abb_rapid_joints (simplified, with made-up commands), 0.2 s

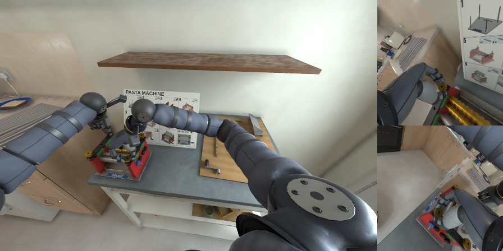R joints 68 30 -59 106 73 -76 3, 503 -17 143, 0 -1 -100, 43 90 0, 18, tips 15 30 124, 24 62 125, 7 64 126, -10 42 56, -22 42 51. L joints 86 5 -78 58 46 -83 66, 711 23 143, -1 1 -100, -97 -25 1, 18, tips 16 -30 124, 24 -63 125, 6 -63 125, -10 -42 56, -22 -42 51. Torso joints 682. Base. Head -33 39. Camera 121 -48 545, 65 -43 -63, -55 -84 0
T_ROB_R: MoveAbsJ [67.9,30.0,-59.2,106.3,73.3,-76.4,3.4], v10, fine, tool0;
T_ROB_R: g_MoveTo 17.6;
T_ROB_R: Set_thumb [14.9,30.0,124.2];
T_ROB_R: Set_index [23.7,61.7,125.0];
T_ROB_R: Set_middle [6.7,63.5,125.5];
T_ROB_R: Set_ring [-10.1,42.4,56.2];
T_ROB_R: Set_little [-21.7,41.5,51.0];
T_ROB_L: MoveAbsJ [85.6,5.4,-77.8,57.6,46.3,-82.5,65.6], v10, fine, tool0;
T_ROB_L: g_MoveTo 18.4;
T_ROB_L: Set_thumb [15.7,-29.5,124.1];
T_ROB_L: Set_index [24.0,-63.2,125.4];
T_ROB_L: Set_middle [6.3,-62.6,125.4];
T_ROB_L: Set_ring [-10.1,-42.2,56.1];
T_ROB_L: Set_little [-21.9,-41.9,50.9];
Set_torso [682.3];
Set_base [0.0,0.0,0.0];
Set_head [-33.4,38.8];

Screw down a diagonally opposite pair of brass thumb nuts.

T_ROB_R: MoveAbsJ [68.4,29.0,-62.0,113.6,56.0,-83.2,35.9], v150, fine, tool0;
T_ROB_R: g_MoveTo 3.2;
T_ROB_R: Set_thumb [14.9,41.4,121.2];
T_ROB_R: Set_index [22.7,56.8,123.5];
T_ROB_R: Set_middle [6.3,57.0,123.3];
T_ROB_R: Set_ring [-10.5,42.0,56.7];
T_ROB_R: Set_little [-21.2,41.1,51.3];
T_ROB_L: MoveAbsJ [84.1,12.2,-75.6,62.4,56.2,-69.5,39.2], v150, fine, tool0;
T_ROB_L: g_MoveTo 3.0;
T_ROB_L: Set_thumb [15.7,-39.5,122.1];
T_ROB_L: Set_index [23.4,-58.9,124.3];
T_ROB_L: Set_middle [6.3,-58.4,123.4];
T_ROB_L: Set_ring [-10.3,-43.3,55.8];
T_ROB_L: Set_little [-21.6,-41.9,50.7];
Set_head [-33.2,38.8];
